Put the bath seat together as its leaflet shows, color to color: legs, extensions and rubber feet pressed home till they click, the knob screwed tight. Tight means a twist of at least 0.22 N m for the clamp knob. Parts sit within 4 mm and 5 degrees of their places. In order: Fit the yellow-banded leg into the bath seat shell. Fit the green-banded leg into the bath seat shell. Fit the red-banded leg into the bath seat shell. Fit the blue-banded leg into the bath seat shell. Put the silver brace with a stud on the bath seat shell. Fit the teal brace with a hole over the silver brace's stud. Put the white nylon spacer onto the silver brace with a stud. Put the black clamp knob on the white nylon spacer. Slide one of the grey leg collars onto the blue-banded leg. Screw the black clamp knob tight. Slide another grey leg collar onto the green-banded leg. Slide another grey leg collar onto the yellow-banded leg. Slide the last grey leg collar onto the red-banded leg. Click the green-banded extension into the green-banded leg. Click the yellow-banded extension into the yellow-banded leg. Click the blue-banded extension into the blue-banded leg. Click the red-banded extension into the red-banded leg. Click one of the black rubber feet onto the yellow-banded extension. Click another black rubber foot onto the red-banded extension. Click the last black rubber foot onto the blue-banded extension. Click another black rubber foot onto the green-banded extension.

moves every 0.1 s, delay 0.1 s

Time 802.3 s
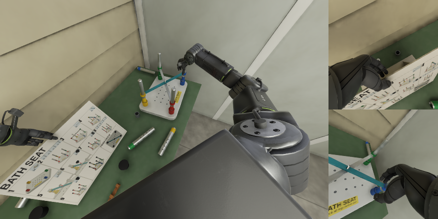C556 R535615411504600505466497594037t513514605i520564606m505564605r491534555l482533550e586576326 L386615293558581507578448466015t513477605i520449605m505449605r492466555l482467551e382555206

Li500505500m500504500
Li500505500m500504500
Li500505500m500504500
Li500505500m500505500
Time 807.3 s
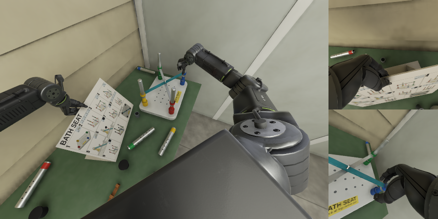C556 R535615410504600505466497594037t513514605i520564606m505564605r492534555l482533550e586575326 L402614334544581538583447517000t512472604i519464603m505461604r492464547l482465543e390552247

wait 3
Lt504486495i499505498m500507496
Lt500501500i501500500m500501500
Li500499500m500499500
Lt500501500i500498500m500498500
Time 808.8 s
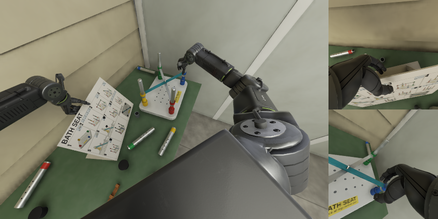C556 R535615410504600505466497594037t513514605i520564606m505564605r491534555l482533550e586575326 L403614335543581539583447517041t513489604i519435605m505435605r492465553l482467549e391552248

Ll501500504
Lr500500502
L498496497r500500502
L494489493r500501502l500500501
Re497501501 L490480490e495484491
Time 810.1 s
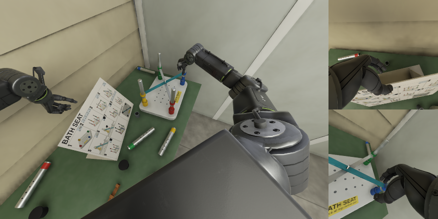C556 R535615410504600505466497594037t513514605i520564606m505564605r491534555l482533550e586576325 L396602329543581539583447517040t513487604i520435605m505434605r492466555l482467550e388542241

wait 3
Li500499500
Lt500505501i499493501m499508497
Lt500514501i496484501m499521484
Lt500520500i495480499m500527468
Lt500518498i494484497m501519464
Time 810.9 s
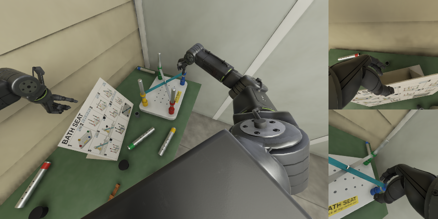C556 R535615410504600505466497594037t513514605i520564606m505564605r491534555l482533550e586576325 L396602329543581539583447517053t513503605i516416606m504460581r492466555l482467550e388542241

Lm501508475
hold
Lm500501496
hold
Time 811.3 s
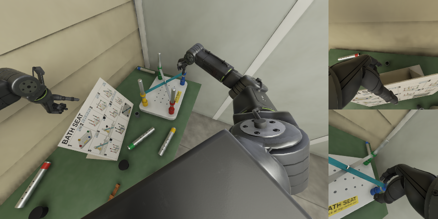C556 R535615410504600505466497594037t513514605i520564606m505564605r491534555l482533550e586576325 L396602329543581539583447517060t512510603i513412604m505464563r492466555l482467550e388542241

hold
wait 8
L498493497501504501500t500493501i500503501
L495487496502509501500t500489498i499508500
L489486492503515502500t500486493i500512494
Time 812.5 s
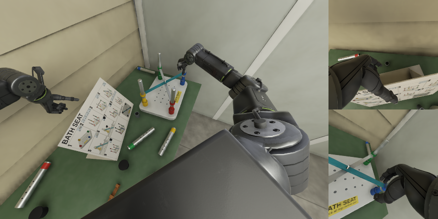C556 R535615410504600505466497594037t513514605i520564606m505564605r491534555l482533550e586576325 L395600328545581538584448513048t513502603i512418605m505464563r492466555l482467550e387542240

L483491489504520502500t500487487i500512489
L478499485504522503500t500489489i500511487
L475507483505523504500t500491493i500510492
L474513482505524506500t500498500i500502500m500500499
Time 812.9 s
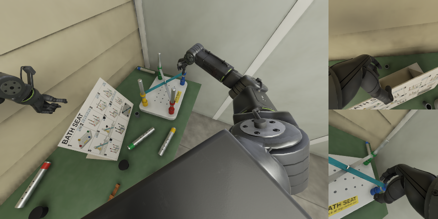C556 R535615410504600505466497594037t513514605i520564606m505564605r491534555l482533550e586576325 L390599325549581531586450494028t513489591i513432592m505464563r492466555l482467550e385543233

L474518482505524507500t500491498i501508497m500500498r500500498l500500498
L474522481505523508500t500497499i500503499m500499500r500500501l500500499
L473525481505523509500t501491497i502509496m500500499r500500499l500500499e495512481
L473528481505522511500t501502500i500499501m500500501r500500501l500500501e495512482
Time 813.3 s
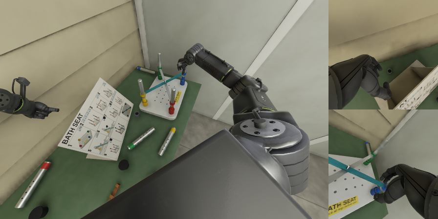C556 R535615410504600505466497594037t513514605i520564606m505564605r491534555l482533550e586576326 L382606319550584523585457469019t513483590i514438591m505463562r492466555l482467549e383547226

L474530481504522512500e497510485
L474532481504521513500t500504501i499496501
L475534482503521513500
L475536482503521514500
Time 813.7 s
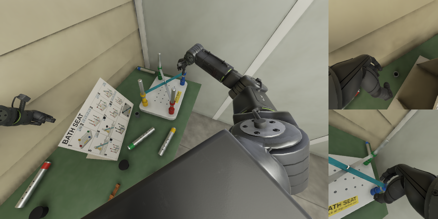C556 R535616410504600505466497594037t513514605i520564606m505564605r491534555l482533550e586576326 L374616314543589515580470448023t514485591i513436592m505464562r492466555l482467550e382550221

L476538482502521515500
L477541482502520515500
L478543483501519516500
L479546483501519516500
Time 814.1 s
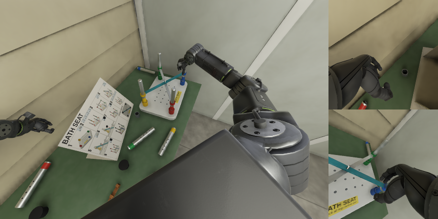C556 R535615410504600505466497594037t513514605i520564606m505564605r492534555l482533550e586576326 L365630308530595508569484429023t514485591i513436591m505464562r492466555l482467550e382555219

L480549484500519517500
L481554484499519517500e504520510
L483558486499518517500e506523515
L485562487499517517500e508528520
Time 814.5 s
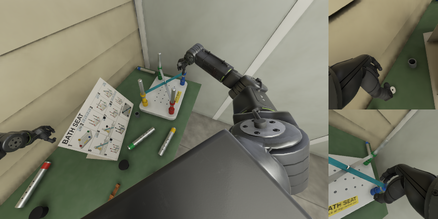C556 R535615410504600505466497594037t513514605i520564606m505564605r492534555l482533550e586576326 L359645304516599503557493418023t514485591i513436591m505464562r492466555l482467550e383562221

L488564490499515515500
L492557493499512512500
L496546495499508509500
L498529497
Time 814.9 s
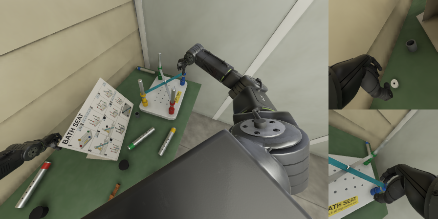C556 R535616410504600505466497594037t513514605i520564606m505564605r492534555l482533550e586576326 L356663301503600500545499411023t514485591i513436591m505464562r492466555l482467550e386571227

hold
hold
hold
hold
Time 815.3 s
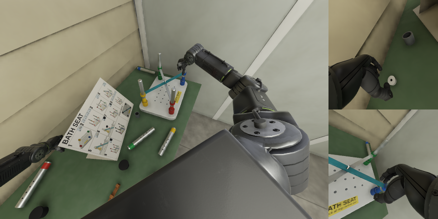C556 R535616410504600505466497594037t513514605i520564606m505564605r492534555l482533550e586576326 L355667301500600500543500410023t514485591i513436591m505464562r492466555l482467550e388574229

hold
L501508499
L501517499
L501525499
L501526499500500501500
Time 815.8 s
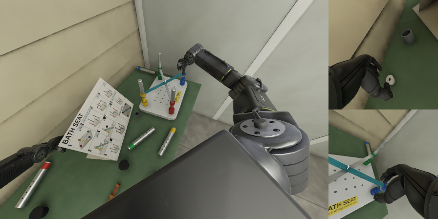C556 R535616410504600505466497594037t513514605i520564606m505564605r491534555l482533550e586576326 L355671301500600500543500410023t514485591i513436591m505464562r492466555l482467550e389577231

L501523499
L501518499
L500511498
hold
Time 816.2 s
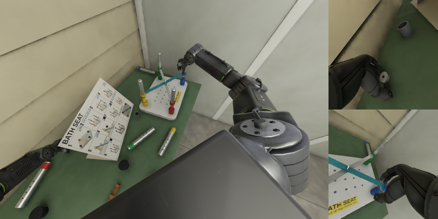C556 R535616410504600505466497594037t513514605i520564606m505564605r491534555l482533550e586576326 L355678301500600500543500410023t514485591i513436591m505464562r492466555l482467550e393584232

hold
hold
hold
Lt500497500i500502501
Lt500495500i500505501
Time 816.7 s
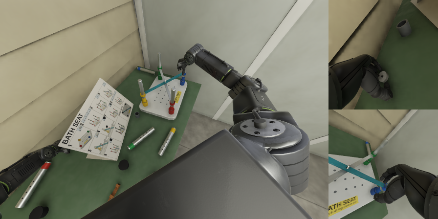C556 R535616410504600505466497594037t513514605i520564606m505564605r491534555l482533550e585576326 L355678301499600500544500410021t514484591i514437591m505464562r492466555l482467550e393585232

hold
Lt500496500i500505500
Li500505500
hold
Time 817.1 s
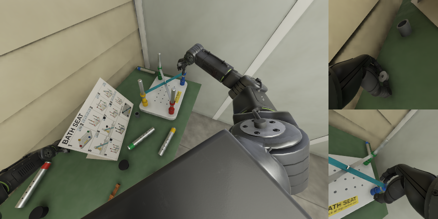C556 R535616410504600505466497594037t513515605i520564606m505564605r492534555l482533550e586576326 L355678301499600500544501410014t514480591i514442591m505464562r492466555l482467550e393585232

Lt501498500i501504501
Lt501498500i501504501
Lt500500499i500501500
Lt500498499i500503499m500500498r500499498l500500498
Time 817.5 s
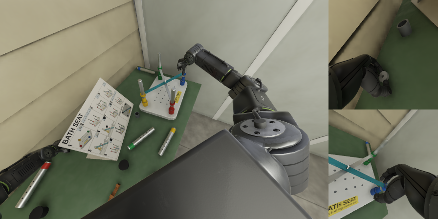C556 R535616410504600505466497594037t513514605i520564606m505564605r492534555l482533550e586576326 L355678301499600500544501410013t514479590i515444591m505464562r492466555l482467550e393584232

Lt500497498i500503498m500500497r500500497l501500498
Lt501495499i501505499
Lm500500497r500500498l501499498
L501497499t500496499m500500497r500500498
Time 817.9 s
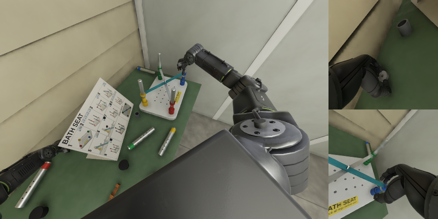C556 R535616410504600505466497594037t513514605i520564606m505564605r491534555l482533550e586576326 L355678301499600500544500410011t514478590i515445591m505464559r492466552l483467547e393585232

L502494499r500500498l500500498
L501491499m500500497r500500498l500500498e494487502
L501487499e492483502
L501480498i500505498m500500498r500500498l500500498
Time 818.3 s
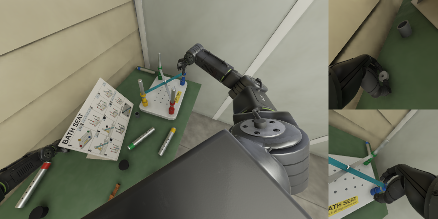C556 R535616410504600505466497594037t513515605i520564606m505564605r491534555l482533550e586576326 L355676301499600500543500410011t514478591i515445591m505463556r492466550l482467545e392581232

L502474498m500500498r500500498
L502471499
L502472498
L502480498m500499499r499499499l500499499
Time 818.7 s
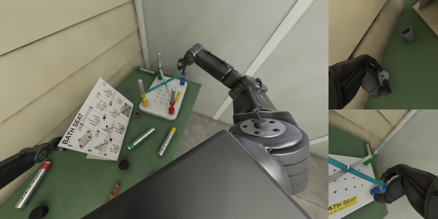C556 R535615410504600505466497594037t513514605i520564606m505564605r492534555l482533550e586576326 L355668301499600500544500410011t514478591i514445591m505463554r492466548l482467544e388574230

L502488499
hold
hold
Lr500499499l500499499
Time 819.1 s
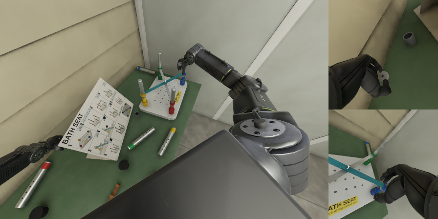C556 R535615410504600505466497594037t513514605i520564606m505564605r491534555l482533550e586576326 L355665301499600500544500410011t514478591i514445591m505462553r491465547l482465542e387572228

hold
hold
hold
L502499498
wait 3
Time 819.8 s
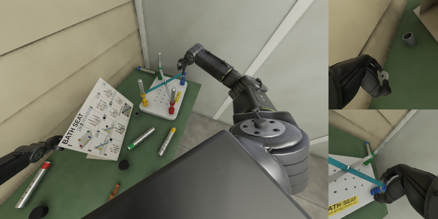C556 R535615410504600505466497594037t513514605i520564606m505564605r492534555l482533550e586576326 L355665301499600500543500410011t514478591i514445591m505462553r491465547l482465542e387572228

hold
R504494492 L502487499
R509487483 L502473500500500499500
R515480473 L503454501
R519474467 L506441502501500498500
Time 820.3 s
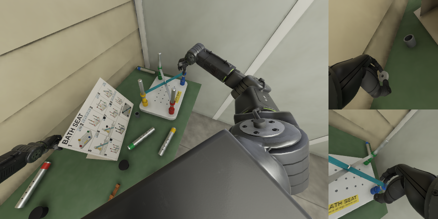C556 R537613407504600505466497594037t513515605i520564606m506564605r491534555l482533550e590574323 L355659301500600500544500410011t514478591i514445591m505462553r491465547l482465542e385569225

R519475467 L509433504501499497500
R516479472 L512430506e491465482
R510486481 L515429510500499496500
L518430513500500496500
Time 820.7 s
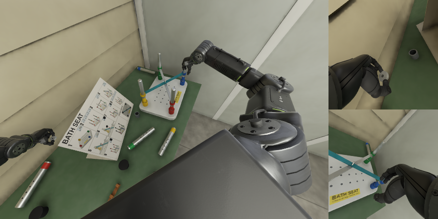C556 R542606399504600506466496594037t513515605i520564606m506564605r492534555l482533550e599569319 L358639303502600501545500410011t514478591i514445591m505462553r491465547l482465542e382558218

L522432516500500495500
L526434519500500495500
L531437523499500495500
L535441526499501495500
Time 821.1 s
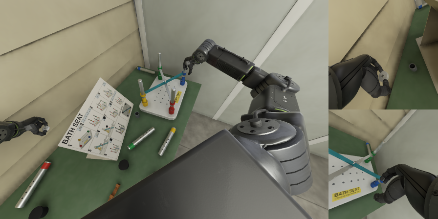C556 R542605397504600505466497594037t513515605i520564606m506564605r491534555l482533550e600568318 L365619309507600501545498411011t514478591i514445591m505462553r491465547l482465542e382551216

R501499499 L539446529499501495500e502480521
L543450532499502495500e504479526
L546456535499502496500e506480532
L549461537499503497500e508483536
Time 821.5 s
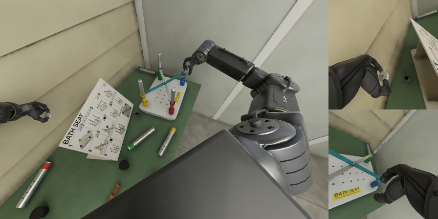C556 R542606397504600505466497594037t513515605i520564606m506564605r491534555l482533550e600568318 L378603318512599500544495410011t514478591i514445591m505462553r491465547l482465542e382545223

L551467539499503498500e511483541
L552472539499504500500
L547480535499504501500
L540486529500503502500
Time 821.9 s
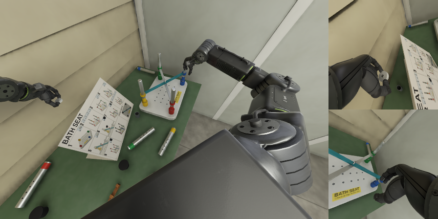C556 R542606397504600505466497594037t513515605i520564606m506564605r492534555l482533550e600568318 L393594331512599498540493409011t514478591i514445591m505462553r491465547l482465542e386540235

L526492519500502502500
hold
L505498503
hold
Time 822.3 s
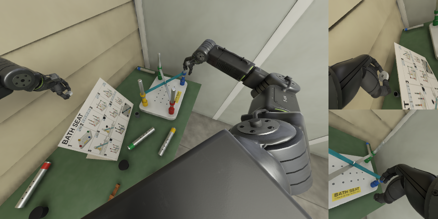C556 R542606397504600505466497594037t513515605i520564606m506564605r491534555l482533550e600568318 L399592336511599498539494408011t514478591i514445591m505462553r491465547l482465542e388539241

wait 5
L499500498
hold
hold
B501498500
B502491500
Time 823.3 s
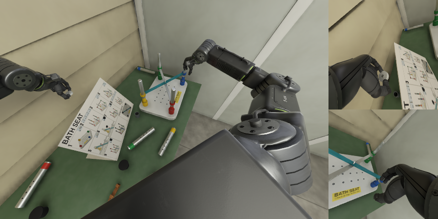C556 R542606397504600505466497594037t513515605i520564606m506564605r491534555l482533550e600568318 L399592336511599498539494408011t514478591i514445591m505462553r491465547l482465542e388539241

L500499499 B505480500
B507469500
B510460500
B512452500
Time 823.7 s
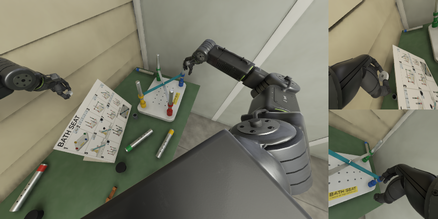C555 R543605398504600505466497594037t513515605i520564606m506564605r491534555l482533550e603568321 L400592336511599498539494408011t514478591i514445591m505462553r491465547l482465542e391539243

B513445500
B514440500
L501499499 B515437500
B516435500
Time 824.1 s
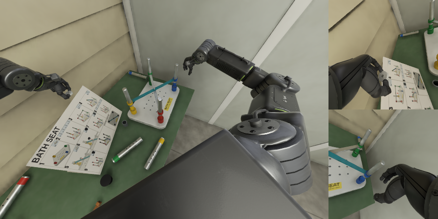C556 R542606397504600505466497594037t513515605i520564606m506564605r491534555l482533550e603568321 L399592336511599498539494408011t514478591i514445591m505462553r491465547l482465542e391539243

B516435500
B516437501
B514442501
B513447500
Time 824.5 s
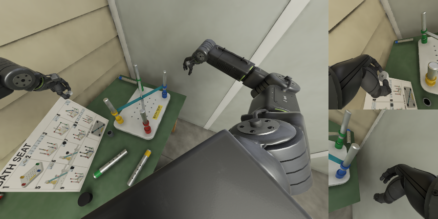C556 R542606397504600505466497594037t513515605i520564606m506564605r491534555l482533550e602568320 L399592335511599498539494408011t514478591i514445591m505462553r491465547l482465542e390539242

B511455500
B509463500
B506473500
B504484500
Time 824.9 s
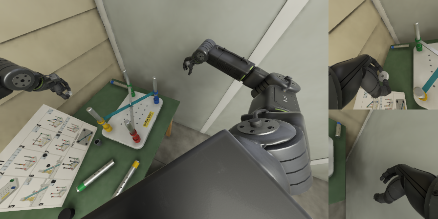C556 R542606397504600505466497594037t513515605i520564606m506564605r492534555l482533550e600568318 L399592335511599498539494408011t514478591i514445591m505462553r491465547l482465542e388539240

hold
hold
hold
hold
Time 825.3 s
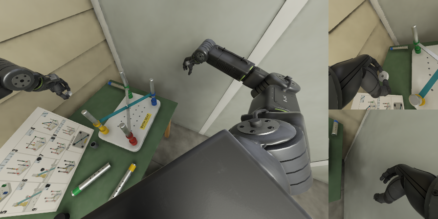C556 R542605397504600505466497594037t513515605i520564606m506564605r491534555l482533550e601568318 L399592335511599498539494408011t514478591i514445591m505462553r491465547l482465542e388539241

hold
hold
hold
hold
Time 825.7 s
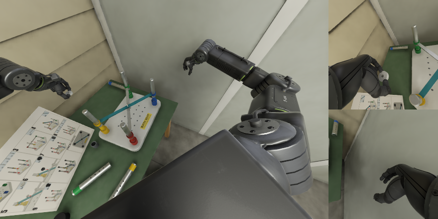C556 R542606397504600505466497594037t513515605i520564606m506564605r491534555l482533550e600568318 L399592336511599498539494408011t514478591i514445591m505462553r491465547l482465542e388539241

L507503501501504501500
L518507505501509501500
L535515511501515502500
L548522515501519503500
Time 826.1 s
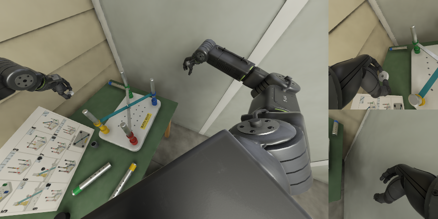C556 R542606397504600505466497594037t513515605i520564606m506564605r491534555l482533550e600568318 L402593337510599498534495406011t514478591i514445591m505462553r491465547l482465542e389540243

L558528518502522504500e515511531
L562532519502523504500
L563534519502522503500
L562536519502521503500
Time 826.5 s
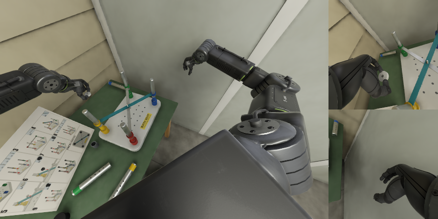C556 R542606397504600505466497594037t513515605i520564606m506564605r491534555l482533550e600568318 L419602343505600497512497401011t514478591i514445591m505462553r491465547l482465542e393543252

L560539518502521503500
L558542518502521503500e529524536
L554547516502520503500e530527533
L548549514502518503500e531529530
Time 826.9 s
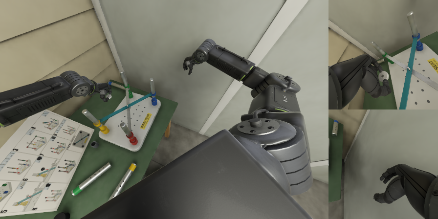C556 R542606397504600505466497594037t513515605i520564606m506564605r491534555l482533550e600568318 L439616349501600498487498401011t514478591i514445591m505462553r491465547l482465542e402550263

L536546510502515502500e525528521
L523539506502511502500
L511526502
hold
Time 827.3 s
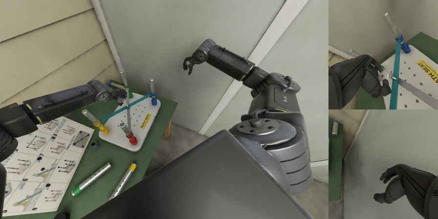C556 R542606397504600505466497594037t513515605i520564606m506564605r491534555l482533550e600568318 L448629352498600499474499404011t514478591i514445591m505462553r491465547l482465542e408558269

L501505499
hold
hold
hold
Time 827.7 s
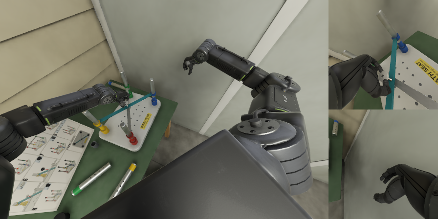C556 R542605397504600505466497594037t513515605i520564606m506564605r491534555l482533550e600568318 L449630353498600500473499404011t514478591i514445591m505462553r491465547l482465542e409559269

L500500499500497498500
L499502499499495496500
L499505499499494495500
L499507498499495496500
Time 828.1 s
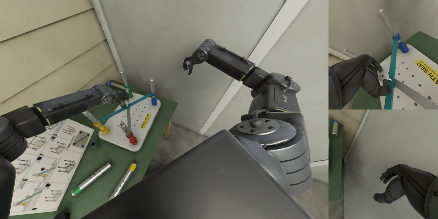C556 R542605397504600505466497594037t513515605i520564606m506564605r491534555l482533550e600568318 L449631353501600499477499403011t514478591i514445591m505462553r491465547l482465542e409560269

L500510498
L500511498
L500508499500499499500
hold
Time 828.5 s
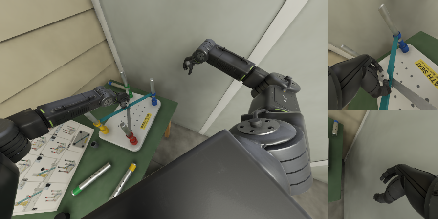C556 R542605397504600505466497594037t513515605i520564606m506564605r491534555l482533550e600568318 L449634353503600498479499402011t514478591i514445591m505462553r491465547l482465542e409562269

hold
L500500498
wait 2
L499504498
L499508498
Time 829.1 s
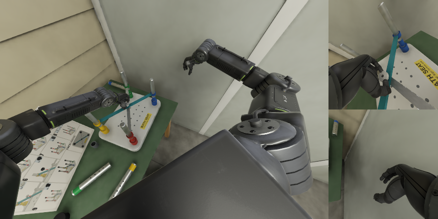C556 R542605397504600505466497594037t513515605i520564606m506564605r491534555l482533550e600568318 L449635353503600498480499402011t514478591i514445591m505462553r491465547l482465542e409563269

L500510499
L500509499
L500506499
hold
